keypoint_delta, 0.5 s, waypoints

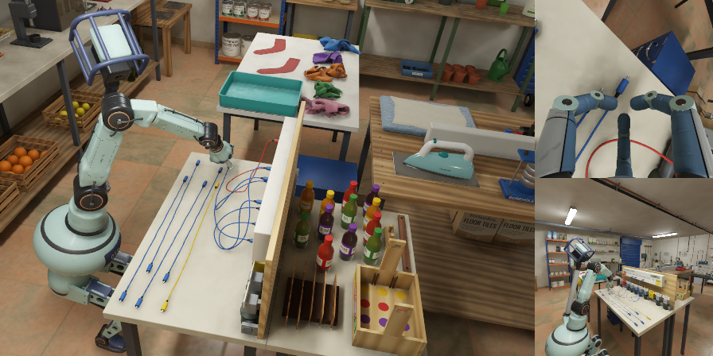R -85 1117 1586, 28 83 49, 96 -28 -8, 20, tips 0 -18 133, 16 9 133, -15 9 132. Base. Camera 1165, 5 60 80, 100 -8 0

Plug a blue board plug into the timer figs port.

R510533519504499500496501500t500499500i500500500m500500500 B500500500
